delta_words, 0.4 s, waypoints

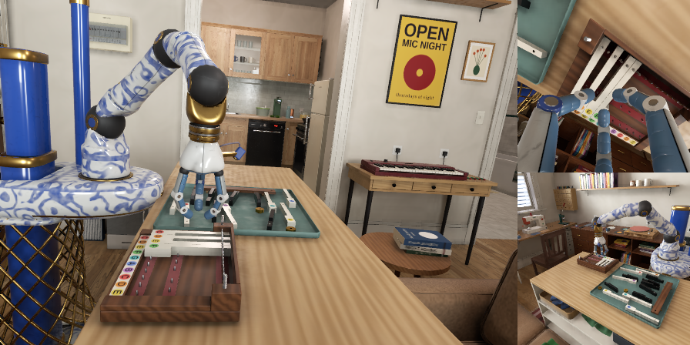R -105 237 667, -4 100 9, 17 9 -98, 29, tips 0 -23 146, 19 11 146, -19 11 146. Base. Camera 1209, 2 22 98, 100 -8 0

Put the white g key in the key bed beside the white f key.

R right 55 up 5 away 130 tipnear 1 ccw 28 tipright 3 open 1t500500500i500500500m500500500 B500500500
